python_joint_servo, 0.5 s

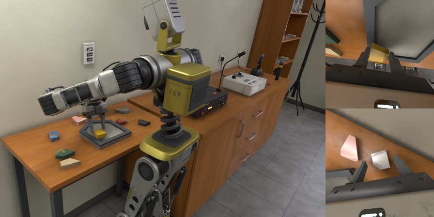R joints 62 22 -83 77 -123 61 -156, 542 -50 851, 31 21 -93, 56 -83 0, 72. L joints 59 30 -84 101 -101 97 60, 324 104 868, -33 8 -94, -20 -98 -1, 50. Torso joints 474. Base. Camera -509 835 1502, 50 -76 -41, -80 -58 11
right.servo_j([1.084, 0.383, -1.441, 1.341, -2.149, 1.061, -2.720])
right.gripper.move(0.072)
left.servo_j([1.035, 0.522, -1.459, 1.769, -1.765, 1.688, 1.047])
left.gripper.move(0.050)
torso.move(0.474)
base.move(0.000, 0.000, 0.000)

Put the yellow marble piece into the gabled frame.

left.servo_j([1.005, 0.522, -1.443, 1.765, -1.770, 1.654, 1.165])
left.gripper.move(0.041)
